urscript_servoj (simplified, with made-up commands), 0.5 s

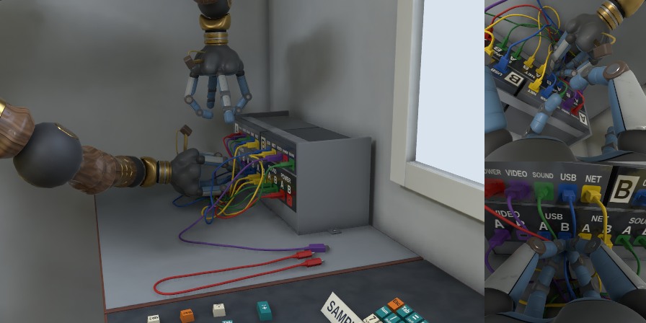R joints -30 50 -83 60 -36 -72 -125, 646 464 867, 94 32 -12, 17 -73 -66, 0, tips 0 -8 178, 9 1 177, 1 11 178, -12 -2 178. L joints -31 108 105 112 -102 -69 -62, 604 446 1020, 0 0 -100, -97 -25 0, 27, tips 0 24 163, 146 0 158, 0 -23 162, -146 0 158. Torso joints 336. Base. Camera 727 -830 1209, -5 97 -23, 100 5 -3
right: servoj([-0.5174, 0.8734, -1.4533, 1.0457, -0.6297, -1.2591, -2.1807])
right: rq_move(255)
right: set_thumb([0.000, -0.008, 0.178])
right: set_index([0.009, 0.001, 0.177])
right: set_middle([0.001, 0.011, 0.178])
right: set_ring([-0.012, -0.002, 0.178])
left: servoj([-0.5351, 1.8776, 1.8289, 1.9465, -1.7752, -1.2127, -1.0793])
left: rq_move(219)
left: set_thumb([0.000, 0.024, 0.163])
left: set_index([0.146, 0.000, 0.158])
left: set_middle([0.000, -0.023, 0.162])
left: set_ring([-0.146, 0.000, 0.158])
set_torso([0.336])
set_base([0.000, 0.000, 0.0000])

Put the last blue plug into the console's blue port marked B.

right: servoj([-0.5339, 0.8885, -1.4414, 0.9895, -0.6287, -1.2312, -2.1564])
right: set_thumb([0.000, 0.009, 0.166])
right: set_index([-0.017, 0.000, 0.158])
right: set_middle([0.000, -0.016, 0.159])
right: set_ring([0.016, 0.000, 0.159])
left: servoj([-0.5317, 1.8747, 1.8310, 1.9394, -1.7757, -1.2140, -1.0754])
set_base([0.000, 0.000, -0.0002])
